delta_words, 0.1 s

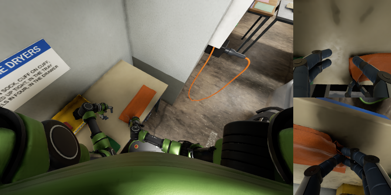R -134 928 230, -37 90 23, -29 13 -95, 0, tips 0 -5 145, 12 7 147, -12 6 147. L -319 867 279, 13 99 -8, 62 -2 79, 42, tips 0 30 146, 12 -29 146, -12 -29 146. Base. Head 0 63. Camera 1784, 0 89 45, 100 0 0

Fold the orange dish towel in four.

R right 0t500522487i500481491m500481490 L right 14 down 4 near 1 open 1t500500499i500500500m500500500 B500500500 E500500
